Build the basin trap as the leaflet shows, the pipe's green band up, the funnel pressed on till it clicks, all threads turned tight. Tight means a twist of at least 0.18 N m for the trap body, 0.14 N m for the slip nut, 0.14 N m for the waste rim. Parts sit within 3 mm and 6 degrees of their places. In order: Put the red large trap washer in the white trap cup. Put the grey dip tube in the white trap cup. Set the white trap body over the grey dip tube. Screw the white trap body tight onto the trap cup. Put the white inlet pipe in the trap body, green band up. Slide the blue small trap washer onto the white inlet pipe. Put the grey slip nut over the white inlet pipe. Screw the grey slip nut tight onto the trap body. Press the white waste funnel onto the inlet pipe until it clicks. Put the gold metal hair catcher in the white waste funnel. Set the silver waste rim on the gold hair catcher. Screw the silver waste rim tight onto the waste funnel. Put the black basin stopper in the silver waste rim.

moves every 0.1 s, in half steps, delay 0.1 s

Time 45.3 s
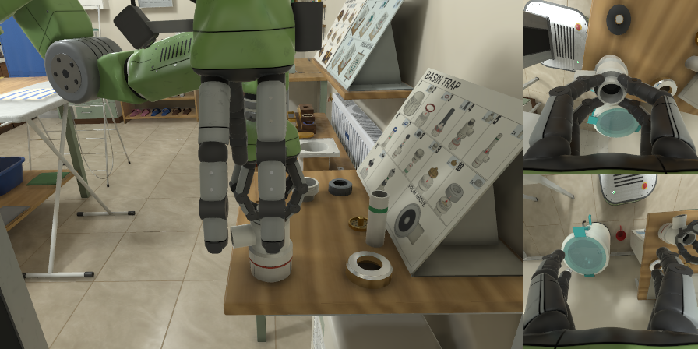C523 R497531320500600500504500600126t518426647i518574647m482574647r482426647e426496310 L499569377501600499596499527017t520516644i518484644m482485644r482517644e428518404

L492542505502594504500
L492542505502596502500
L492542505502598502500
L492542505500598502500
L492542503500596504500
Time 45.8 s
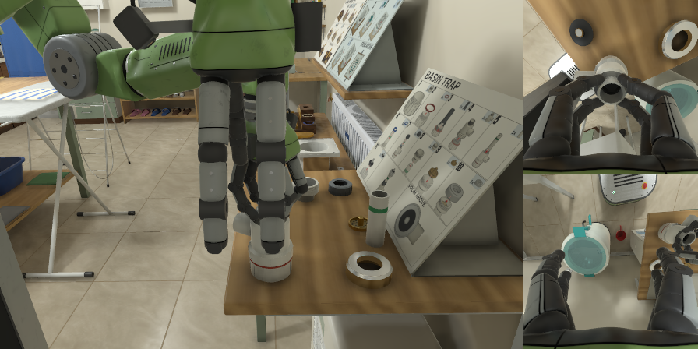C523 R496531320500600500504500600126t518426647i518574647m482574647r482426647e426496310 L499569377501600500581499441017t520516644i518484644m482485644r482516644e428516404

L492542503502596504500
L492542503502596502500
L492542503500596502500
L492542503500588504500
L492542503500580504500
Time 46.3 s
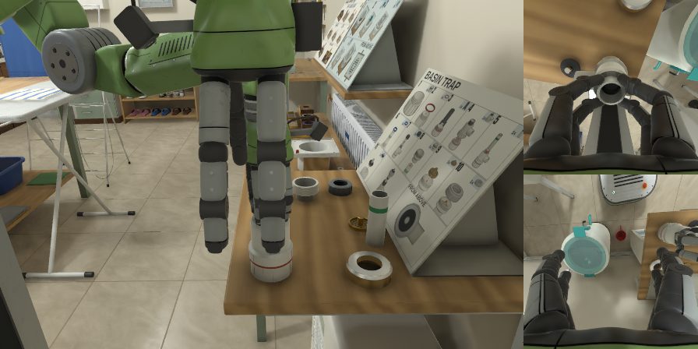C523 R497531320500600500504500600126t518426647i518574647m482574647r482426647e426496310 L499570377501600499509499400017t520516644i518483644m482485643r482516644e428514404

L492542505502576502500
L490542505502576502500
L489544507502576504500
L489544509502572504500
L489544509502548504500
